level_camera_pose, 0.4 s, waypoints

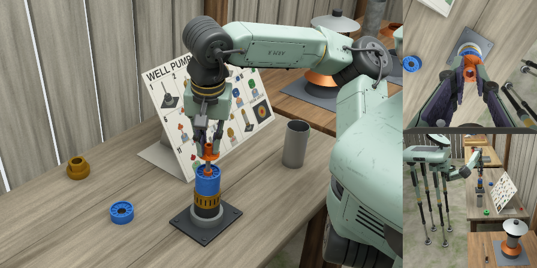R 24 526 746, 4 98 17, 98 0 -20, 16. Base. Camera 740, 1 56 83, 100 -2 0
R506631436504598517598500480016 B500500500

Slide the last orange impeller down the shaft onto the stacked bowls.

R506638436504598517598500479009
